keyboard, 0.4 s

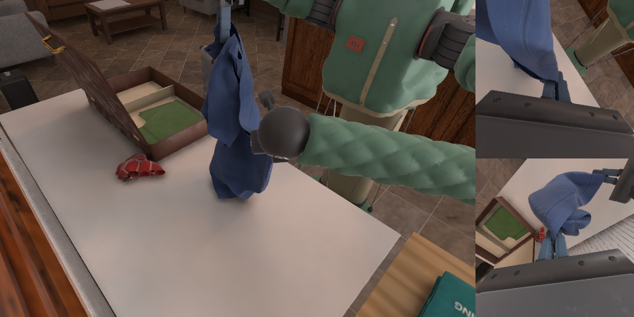R -27 223 651, 0 100 0, 34 0 -94, 4. L 95 433 529, 7 70 71, 99 -11 1, 3. Base. Camera 736, 1 67 74, 100 -1 0

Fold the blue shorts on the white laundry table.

R> a7 f9 w1 e16 x4 L> d9 r30 s21 k7 q9 l1 x3
